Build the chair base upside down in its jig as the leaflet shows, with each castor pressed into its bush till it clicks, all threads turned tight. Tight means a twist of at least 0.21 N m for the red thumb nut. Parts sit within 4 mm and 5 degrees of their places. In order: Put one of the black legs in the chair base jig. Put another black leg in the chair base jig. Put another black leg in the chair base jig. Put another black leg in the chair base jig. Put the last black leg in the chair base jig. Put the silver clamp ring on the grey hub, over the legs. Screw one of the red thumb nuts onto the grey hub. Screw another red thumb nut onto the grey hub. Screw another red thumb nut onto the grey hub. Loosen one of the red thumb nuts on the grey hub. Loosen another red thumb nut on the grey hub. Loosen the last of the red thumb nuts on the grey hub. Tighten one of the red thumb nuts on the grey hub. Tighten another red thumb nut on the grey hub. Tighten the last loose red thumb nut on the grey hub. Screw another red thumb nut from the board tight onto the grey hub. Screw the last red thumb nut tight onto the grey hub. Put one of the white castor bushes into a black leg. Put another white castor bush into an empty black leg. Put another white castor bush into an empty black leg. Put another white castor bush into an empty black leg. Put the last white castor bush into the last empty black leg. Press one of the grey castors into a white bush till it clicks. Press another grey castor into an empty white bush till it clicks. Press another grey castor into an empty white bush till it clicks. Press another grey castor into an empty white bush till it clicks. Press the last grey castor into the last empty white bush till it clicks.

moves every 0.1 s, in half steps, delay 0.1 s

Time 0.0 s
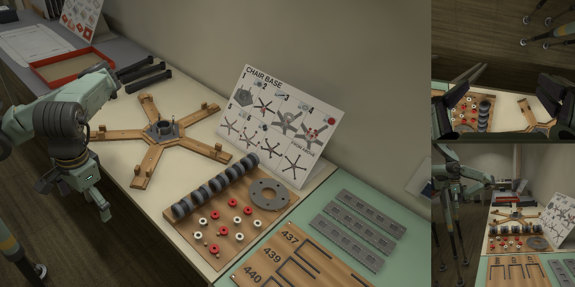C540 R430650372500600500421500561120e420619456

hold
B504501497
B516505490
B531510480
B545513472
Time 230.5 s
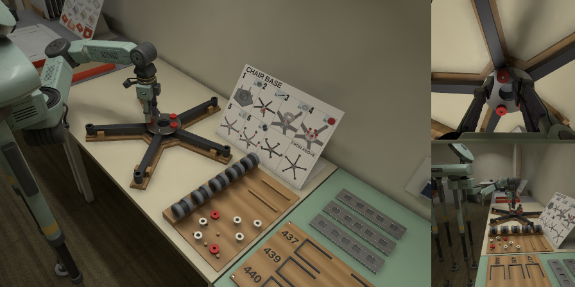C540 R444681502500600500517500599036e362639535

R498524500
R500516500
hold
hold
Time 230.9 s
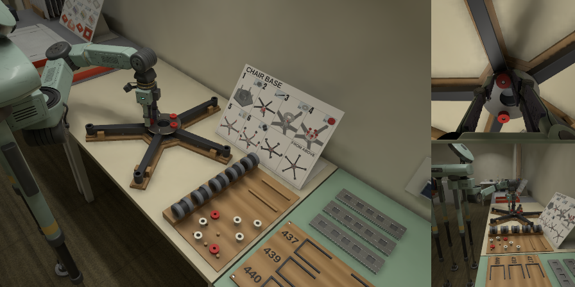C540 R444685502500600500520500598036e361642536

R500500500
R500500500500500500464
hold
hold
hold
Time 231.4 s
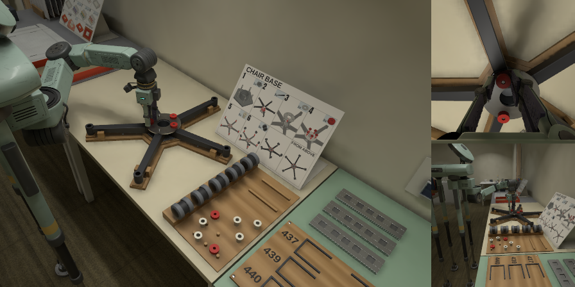C540 R444685502500600500520500598033e361642536

hold
hold
hold
hold
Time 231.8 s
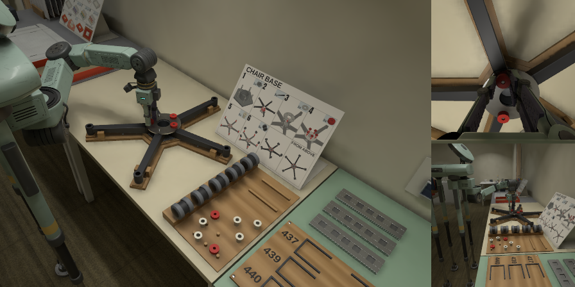C540 R444685502500600500520500598026e361642536

hold
hold
R500500500500484500500
R500500500500464500500
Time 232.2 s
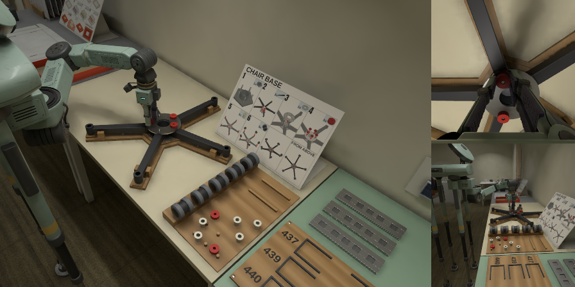C540 R444685502500600500519500598026e361642536

R500500500500430500500
R500500500500400500500
R500500500500382500500
R500500500500380500500
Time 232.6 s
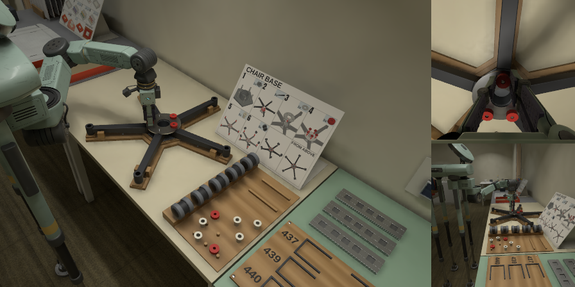C540 R444685502500600500470500595026e360638535

R500500500500380500500e488450485
R500500500500380500500
R500502500500380500500
R500502500500382500500e493484495
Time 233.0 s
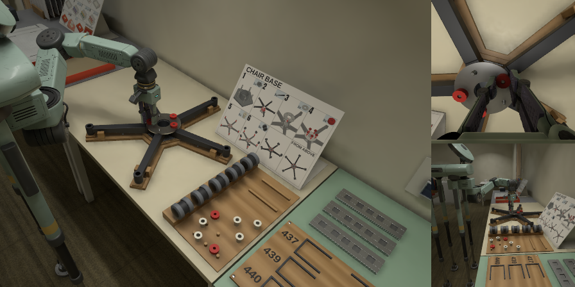C540 R444685502500600500410500543026e359629532

R498502500500382498500e496496496
R498502500500382498500e498506500
R500502500500382500500
R500502500500382500500e498500500
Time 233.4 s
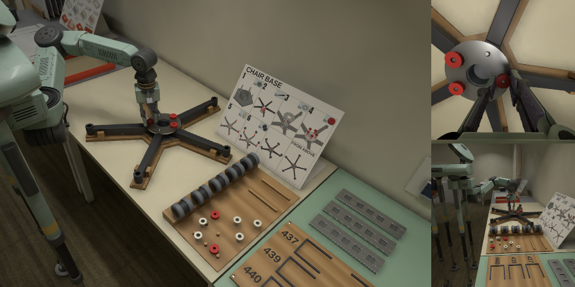C540 R444685502500600500403500474026e358626531

R498502500502384500500e496496498
R498502500500384500500e498508502
R498502500500384500500e498492496
R498502500500384500500e498502500
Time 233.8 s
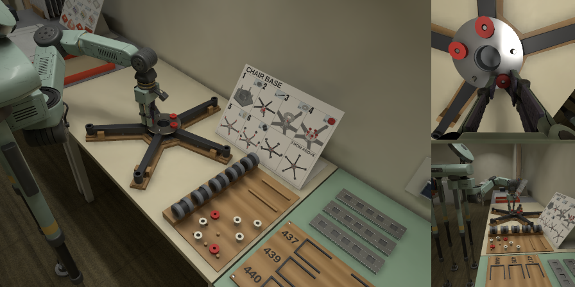C540 R444685502500600500462500407026e358625531

R498502500500384500500e498498498
R498502500500386500500e500508502
R498502500500382500500e500496498
R498502500500384500500e500506502
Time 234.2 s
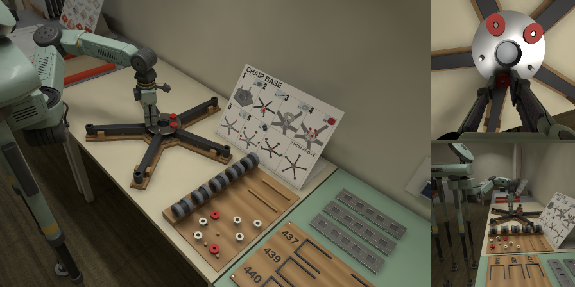C540 R444685502500600500532500405026e358625531

R498502500500386500500e500498498
R498502500500384500500e500508502
R498502500500384500500e500496498
R498502500500388500500e500506502
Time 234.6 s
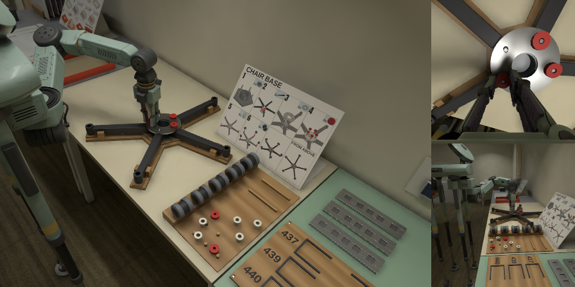C540 R444685502500600500591500458026e358625531

R500502500500384500500e500496498
R500502500500384500500e500508504
R500502500500386500500e500494498
R500502500500394500510
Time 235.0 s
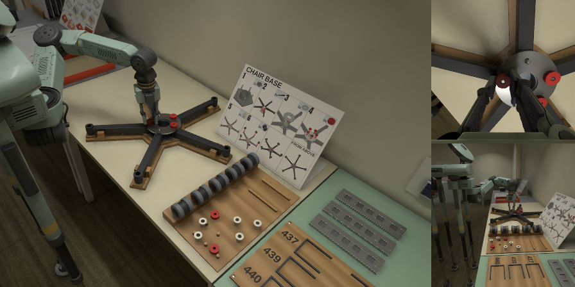C540 R444685502500600500589500546026e358625531

R500502500500432500500
hold
hold
hold
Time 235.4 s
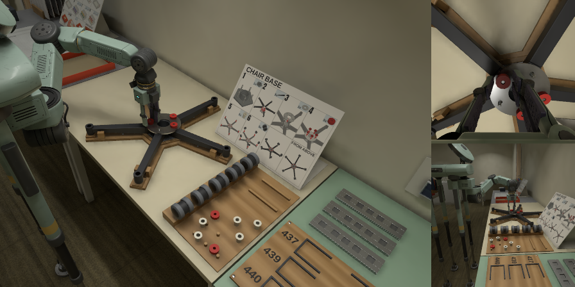C540 R444686502500600500563500577036e357621529

R500500500500500500500
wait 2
R500488500
R500478500
R500474500500502500500
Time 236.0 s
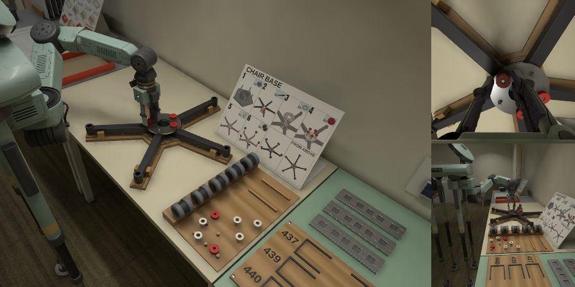C540 R444684502500600500563500577036e357621529

R500478500500508500500
R504486502500524500500
R506496503500544500500e512526513
R511502505500566500500
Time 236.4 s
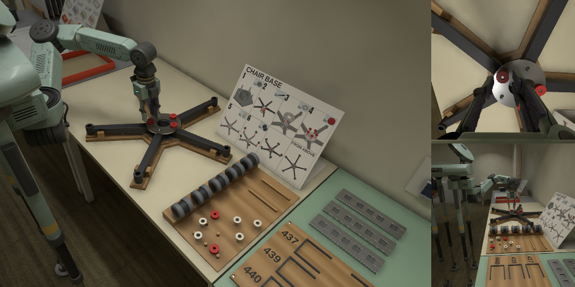C540 R444680503500600500572500569036e357620528

R513502507500582500500
R515500506500590500500
R515500506500594500500
R515500506500596500500e524544517
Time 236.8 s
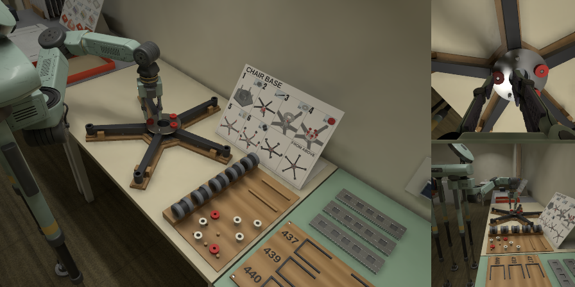C540 R447680504500600500598500518036e361628532

R515500506500598500500e526542515
R515500506502596500500e519512506
R515500506502594500500e514496500
R515500506502594500500e516504502
